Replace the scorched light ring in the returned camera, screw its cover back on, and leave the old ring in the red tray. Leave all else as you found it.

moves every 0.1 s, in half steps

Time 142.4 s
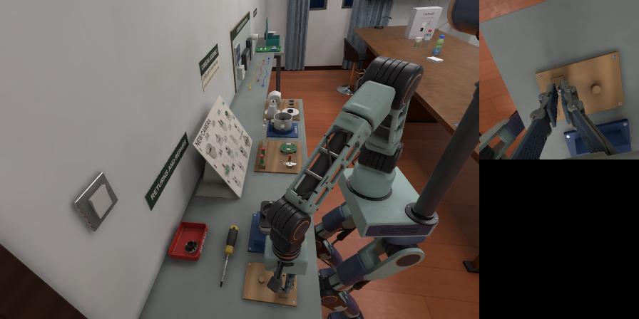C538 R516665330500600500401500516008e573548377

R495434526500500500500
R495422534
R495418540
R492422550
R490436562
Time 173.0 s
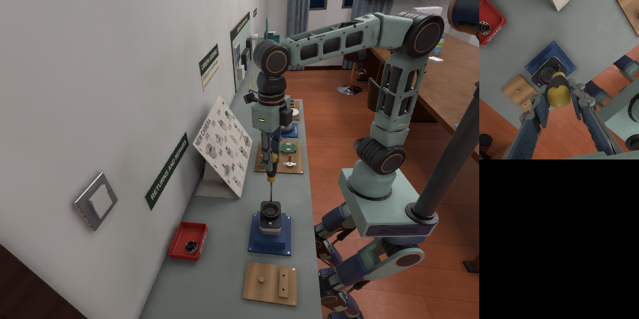C538 R513605390500600500556500583031e598534412

hold
R498504500500548500500
R496504498500596500500
R494504498502614500500
R494504498502616500500
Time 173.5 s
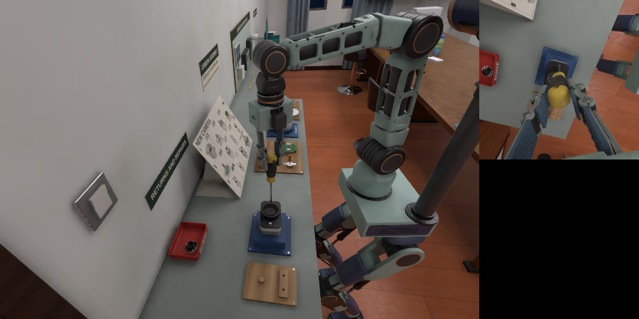C538 R513605390500600500595499531031e597534412

R494504500500614500500
R496504502500616502500
R496504502502618502500
R496504502502618500500
R494504504500616500500
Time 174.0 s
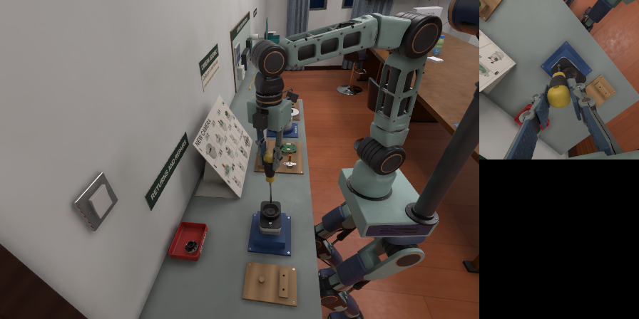C538 R512605390500600500573500432031e597534412

R496504504500616500500
R498504504502618502500
R498504504502616502500
R500504506500616500500
R500504506500618500500
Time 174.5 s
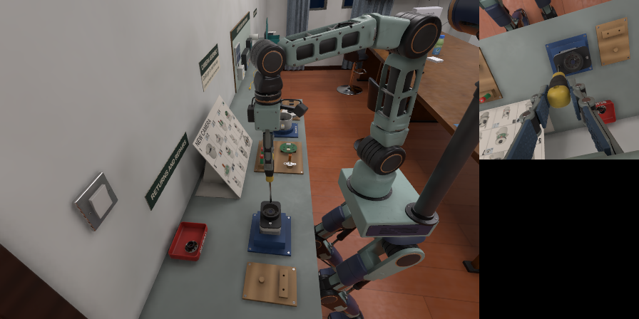C538 R511605391500600500475500403031e596534412

R502504504502616500500
R502504502502616500500
R504504502502616500500
R504504502502616500500
R504504500502616502500
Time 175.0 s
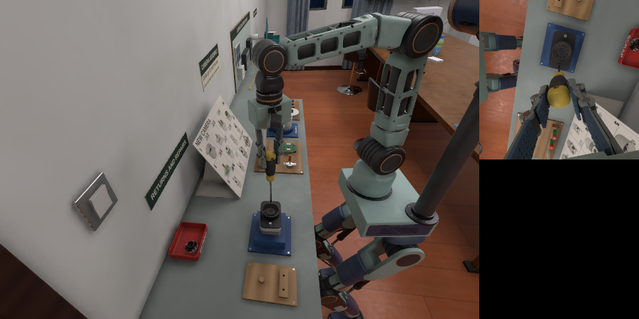C538 R512605392500600500403500476031e597534412

R504504500502618500500
R502504498502616500500
R502502498502610500500
R502494498500570502500
R500486500500520502500
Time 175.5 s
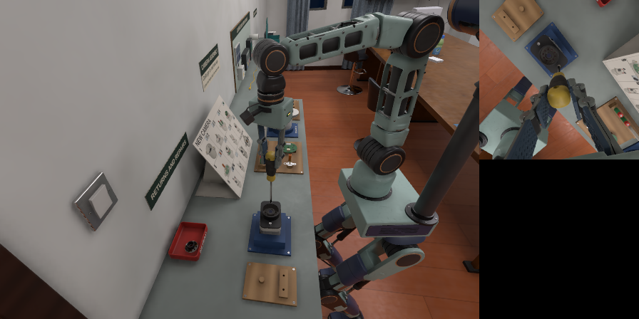C538 R513605392500600500417500555031e598534412

R498486502500458502500
R496494502500410500500
R496498502498390500500
R496500502498386500500
R496500500500388500500
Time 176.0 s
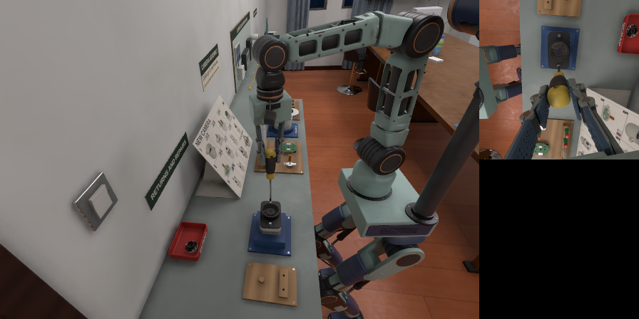C538 R512603392500600500404500472031e598534413

R496500498500388500500
R496500496500386500500
R496500498498384500500
R498500496498386500500
R498500496500388500500
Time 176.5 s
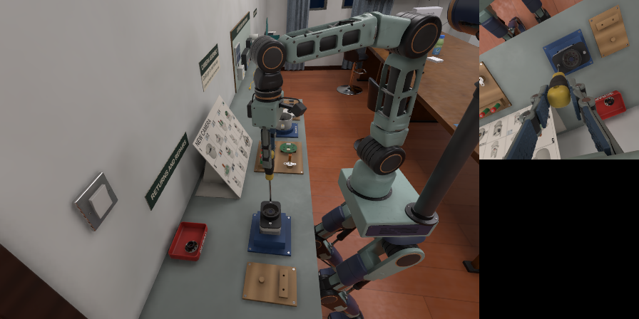C538 R511603391500600500479500402031e597534412

R498500496500386502500
R500500496500388500500
R502498496498384500500
R502498496498386500500
R502500498500388500500
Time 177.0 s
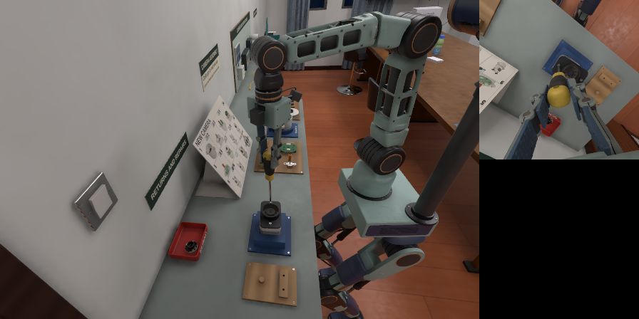C538 R512603390500600500575500434031e597534412

R504500498500384500500
R504500496500386500500
R504498498498386500500
R504500500498386500500
R504500502498386500500
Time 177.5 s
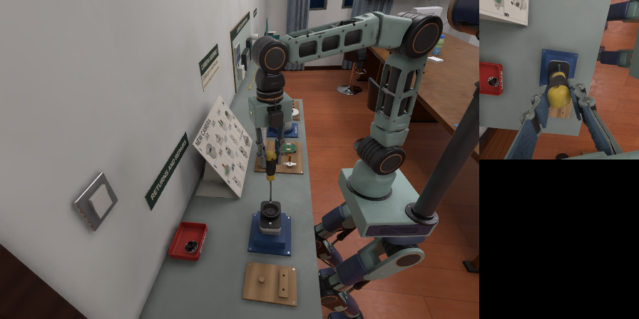C538 R513603390500600500594500535031e597534412

R506504502500386502500
R504510502500394502500
R502510500500436500500
R500510500500476498500
R500506500500496500500
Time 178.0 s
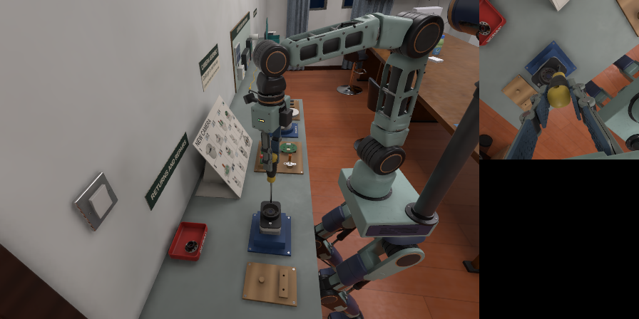C538 R513605390501600500556500583031e598534412

R500504500
hold
hold
R498504500500548500500
R496504498500596500500
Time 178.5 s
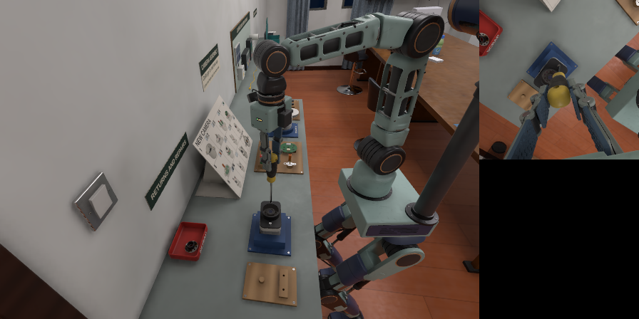C538 R513605390500600500574500567031e598534412

R496504498500614500500
R494504498502616500500
R494504500502616500500
R494504500500616500500
R496504502500618502500
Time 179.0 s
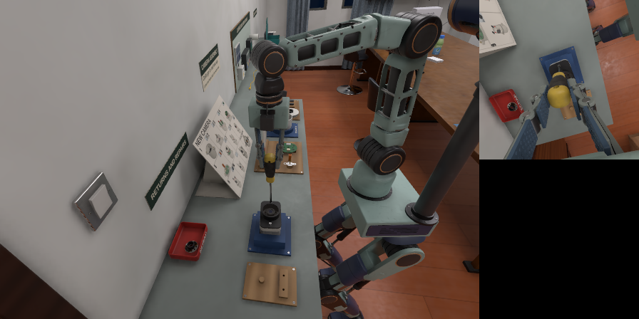C538 R512605390500600500595500467031e597534412

R496504502502618502500
R496504504500614500500
R496504504500616500500
R498504504500618502500
R498504504502618502500
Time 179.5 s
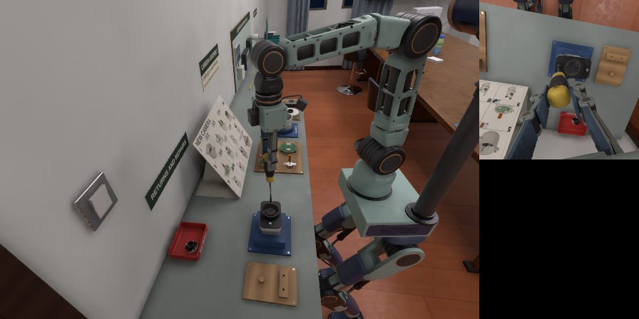C538 R512606391500600500517500401031e597534412

R500504504502616500500
R500504504500616500500
R502504504502618500500
R502504504502614500500
R502504502502616500500
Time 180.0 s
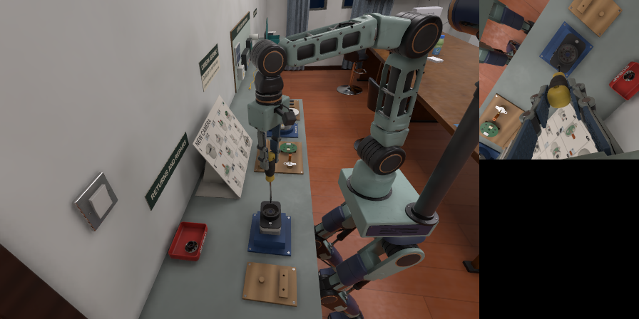C538 R512606392500600500422500437031e597534412

R504504502502616500500
R504504502502616502500
R504504500500616502500
R502504500500618500500
R502502498502608500500
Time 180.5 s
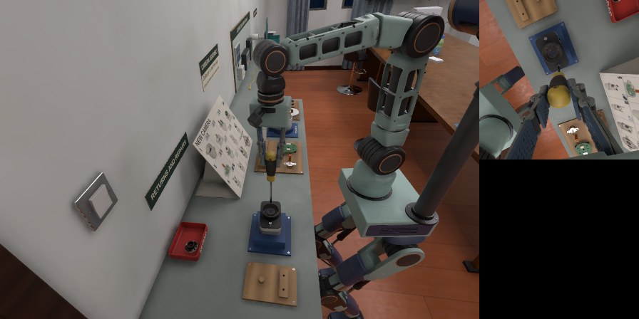C538 R513606392500600500407500538031e598534412

R502494498502570500500
R500486500500520502500
R498486502500456502500
R498494502500410500500
R496500500500390500500
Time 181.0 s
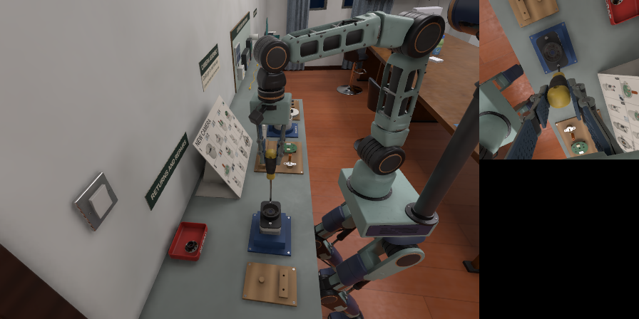C538 R513604392500600501401500514031e599534412

R494500500498386500500
R494500500498388500500
R496500500500388500500
R496500498500386500500
R498500496500384500500
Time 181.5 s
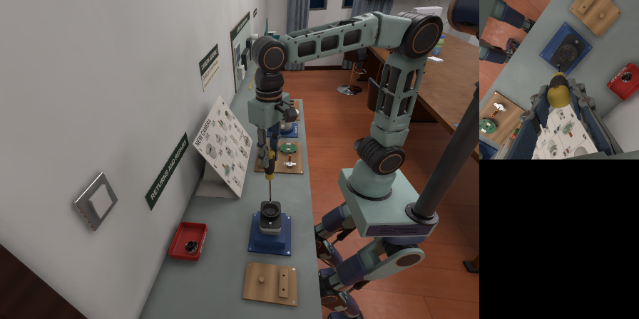C538 R512604392500600500439500421031e597534412

R498500496498384500500
R498498496498386500500
R498498498500388500500
R500500496500384500500
R502500496500386500500
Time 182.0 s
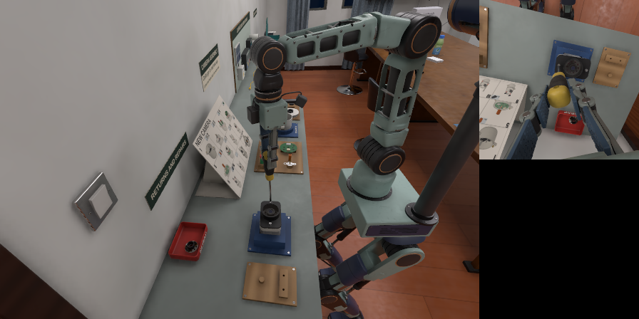C538 R511604390500600500542500409031e596534412

R502500496498388500500
R502500496498386500500
R504500496500386502500
R504500498500386502500
R504498498500384500500
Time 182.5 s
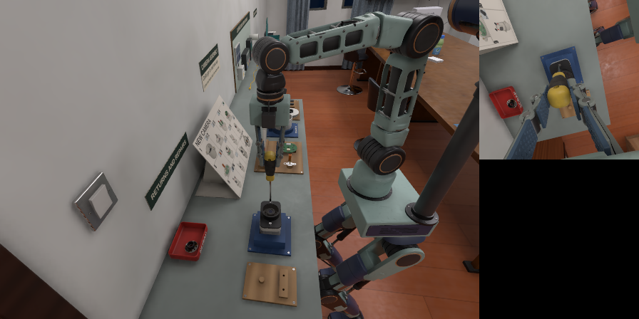C538 R512604390500600500600500493031e597534412

R504500500498388500500
R504500500498386500500
R506504502500388500500
R504508502500394500500
R502512502500432500500
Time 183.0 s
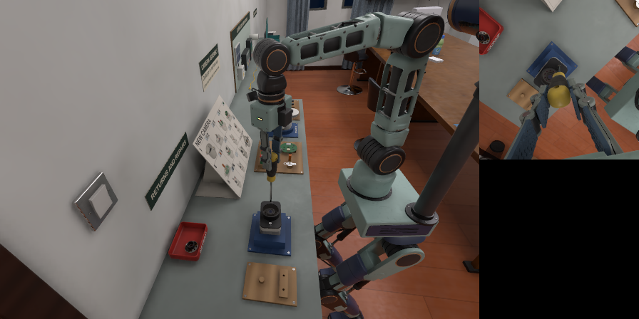C538 R513605390500600500560500580031e598534412

R500510502500474500500
R500506500
R500504500
hold
hold
R498504498500548500500
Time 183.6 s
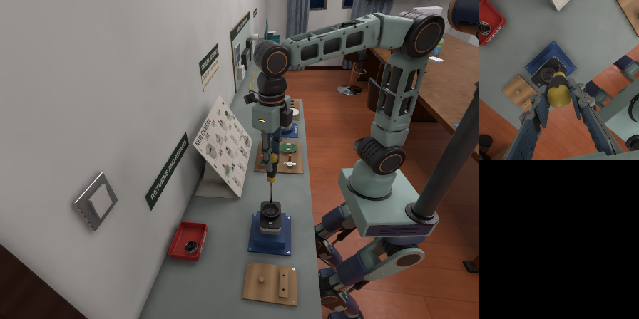C538 R513606390500600500559500581031e598534412

R496504498500596500500
R494504498500616500500
R494504498500614500500
R494504500502614500500
R494504500502618500500
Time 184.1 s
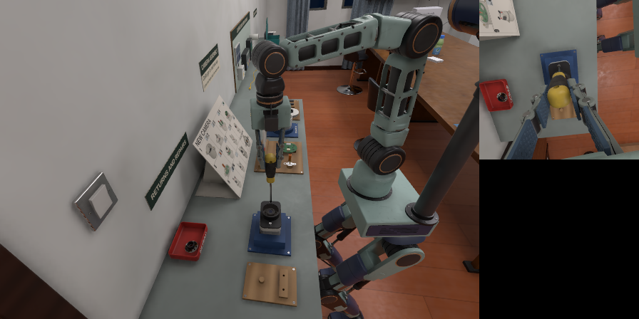C538 R512606390501600500599500490031e597534412

R496504502500616502500
R496504504500618502500
R496504504500618500500
R496504504502616500500
R498504504502616500500
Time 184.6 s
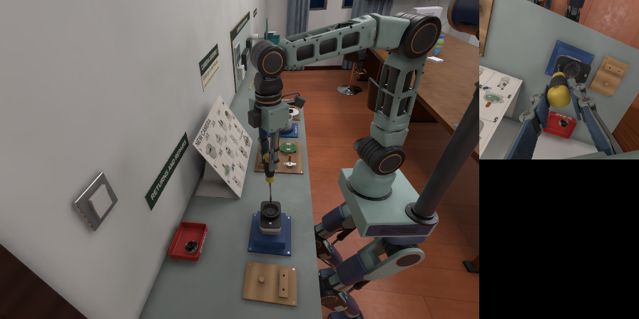C538 R512606391500600500538500407031e596534412

R498504504502614502500
R500504504502616500500
R500504504502618500500
R502504504502616500500
R502504504502616500500
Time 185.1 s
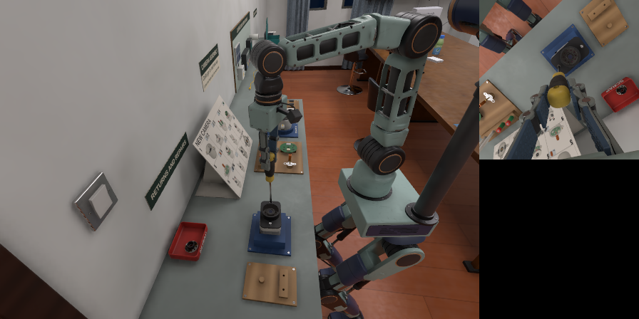C538 R512606392500600500437500423031e597534412

R502504502502618500500
R504504502502616500500
R504504500502618502500
R504504500502618502500
R502504500500614500500
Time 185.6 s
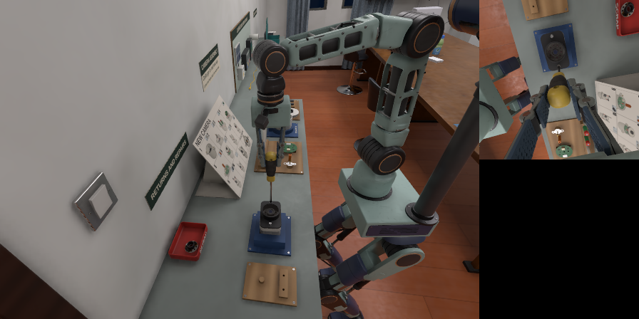C538 R513606392500600500402500518031e598534412

R502502500500608500500
R502494498502570500500
R500486498502518502500
R498486502500458502500
R498494502498410500500
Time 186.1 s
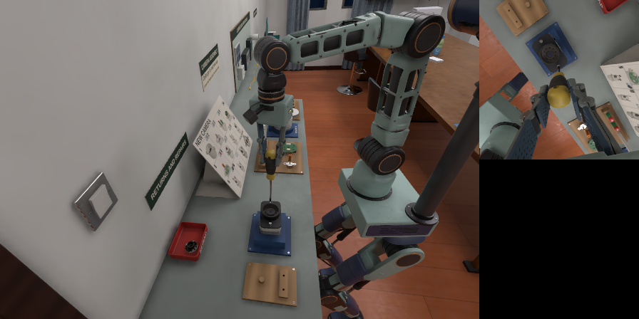C538 R513604392500600500406500535031e599534412

R496500502498388500500
R494500500500388500500
R496500500500386500500
R496500498500386500500
R496500498498388500500
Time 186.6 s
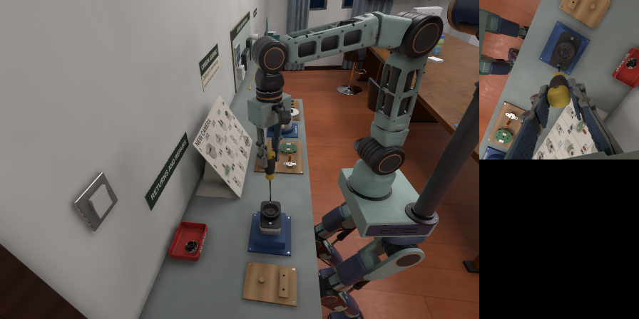C538 R512604392500600500424500435031e598534412

R496500498498388500500
R498500498500384500500
R498498496500384500500
R500498494500384500500
R500500494498386500500
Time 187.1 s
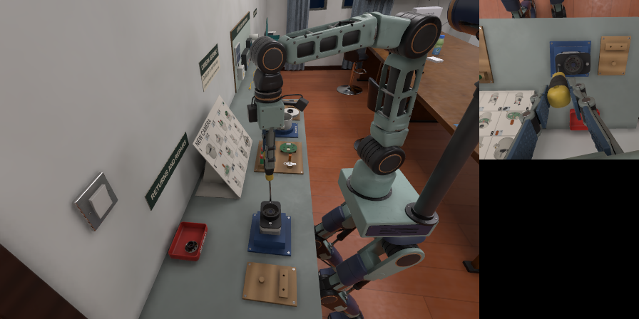C538 R511604391500600500520500402031e597534412

R502500496498386500500
R502500496500384500500
R502500496500384500500
R502500496498388500500
R504500498498384500500
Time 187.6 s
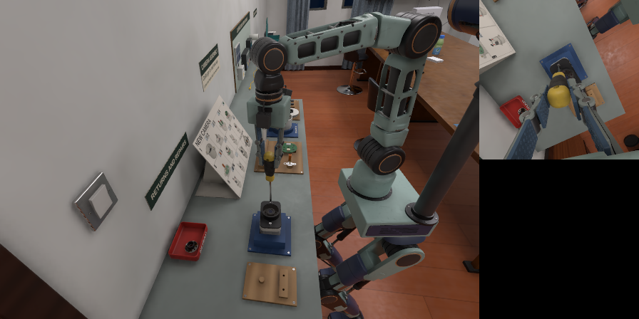C538 R512604390500600500596500471031e597534412

R504500500498384502500
R504498500500386502500
R506500502500388500500
R506504502500384500500
R504508502498394500500
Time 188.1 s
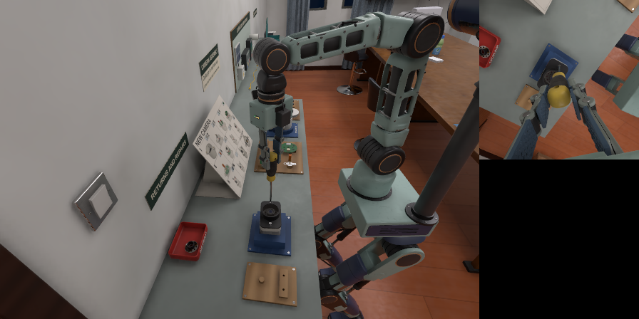C538 R513604390500600500572500570031e598534412

R502510502500436500500
R500512500500474500500
hold
hold
R498504498500548500500
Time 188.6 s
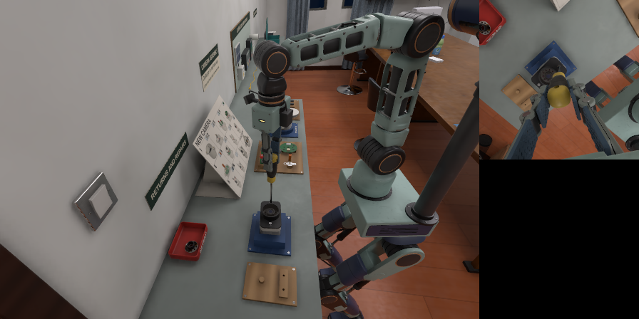C538 R513606390500600500559500580031e598534412

R496504498500596500500
R496504498500614500500
R494504498500616500500
R494504500502616500500
R494504500502618500500
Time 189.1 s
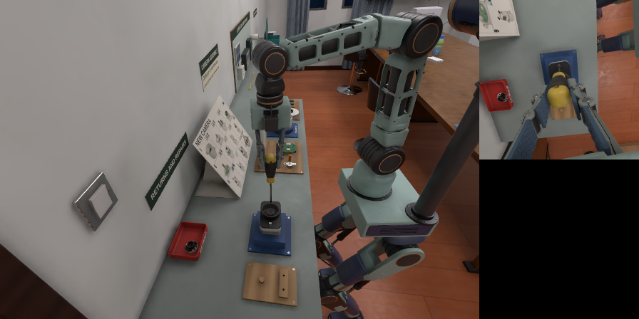C538 R512606390500600500599500488031e597534412

R496504502500616500500
R496504504500616502500
R496504504502616500500
R496504504502618500500
R496504506502620502500
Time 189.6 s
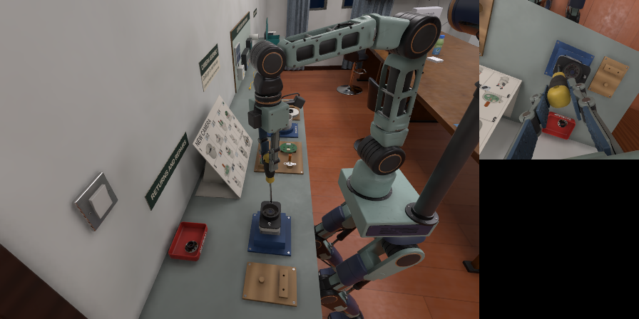C538 R512606390501600500538500408031e596534412

R498504506502612502500
R498504504502586502500
R498504502500560500500
R500500500500484500500
R500500498
